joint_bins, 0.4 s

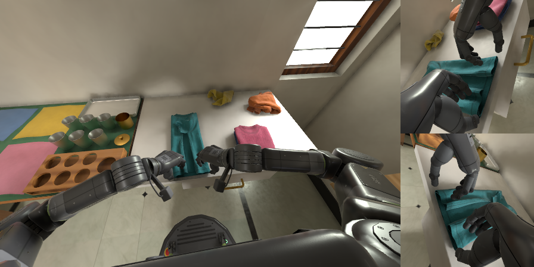R joints 50 50 -73 139 33 -68 44, 322 -73 873, 5 5 -100, 73 68 7, 38, tips 15 20 124, 21 73 125, 4 73 125, -12 74 122, -28 76 109. L joints 37 40 -59 138 31 -77 34, 323 49 872, 5 -5 -100, -72 69 -7, 38, tips 15 -20 124, 21 -73 125, 4 -73 125, -13 -74 121, -27 -75 109. Torso joints 292. Base. Head -8 48. Camera 89 -11 1378, 63 -9 -77, -14 -99 1

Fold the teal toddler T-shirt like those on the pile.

119 126 124 122 116 135 127 101 128 128 128 128 128 128 128 128 128 128 128 128 128 128 128 121 126 123 121 117 137 126 102 128 128 128 128 128 128 128 128 128 128 128 128 128 128 128 128 128 128 128 128 128
